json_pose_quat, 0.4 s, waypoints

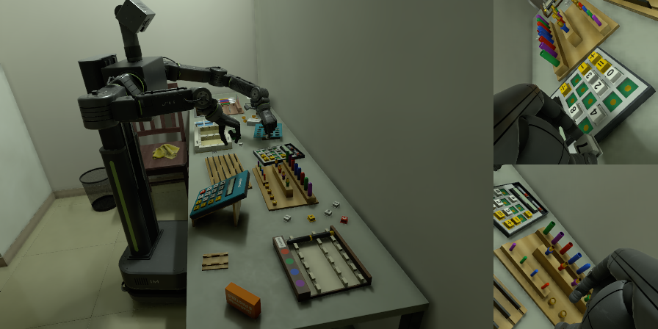R 473 -317 212, 0 0 -100, 91 42 0, 13, tips 12 21 104, 12 57 106, 6 36 62, -9 34 55, -18 33 50. L 597 91 69, 7 3 -100, -37 93 0, 8, tips 14 -25 105, 13 -53 106, 5 -37 56, -8 -35 50, -18 -34 45. Base. Camera 624 -1341 640, -9 89 -45, 100 7 -7
{"right": {"position": [0.473, -0.317, 0.212], "rotation": [0.003, 0.537, 0.844, -0.001], "gripper": 0.013, "thumb": [0.012, 0.021, 0.104], "index": [0.012, 0.057, 0.106], "middle": [0.006, 0.036, 0.062], "ring": [-0.009, 0.034, 0.055], "little": [-0.018, 0.033, 0.050]}, "left": {"position": [0.597, 0.091, 0.069], "rotation": [0.038, -0.188, 0.981, 0.010], "gripper": 0.008, "thumb": [0.014, -0.025, 0.105], "index": [0.013, -0.053, 0.106], "middle": [0.005, -0.037, 0.056], "ring": [-0.008, -0.035, 0.050], "little": [-0.018, -0.034, 0.045]}, "base": [0.000, 0.000, 0.000]}

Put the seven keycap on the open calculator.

{"right": {"position": [0.473, -0.318, 0.212], "index": [0.013, 0.058, 0.106], "middle": [0.005, 0.036, 0.062]}, "left": {"position": [0.628, 0.042, 0.048], "rotation": [0.054, -0.191, 0.980, 0.008], "gripper": 0.000, "thumb": [0.014, -0.032, 0.103], "index": [0.014, -0.045, 0.104], "ring": [-0.008, -0.034, 0.050]}}
